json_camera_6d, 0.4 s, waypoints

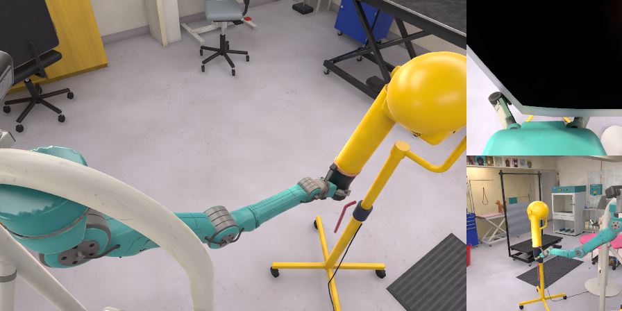R 446 132 1330, 72 3 70, 62 43 -66, 91. Camera 1819, 3 -67 -74
{"arm": {"position": [0.446, 0.132, 1.330], "rotation": [0.314, -0.904, -0.289, 0.624, 0.426, -0.655], "gripper": 0.091}}

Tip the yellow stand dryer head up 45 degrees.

{"arm": {"position": [0.389, 0.139, 1.282], "rotation": [0.394, -0.897, -0.199, 0.651, 0.425, -0.629], "gripper": 0.081}}
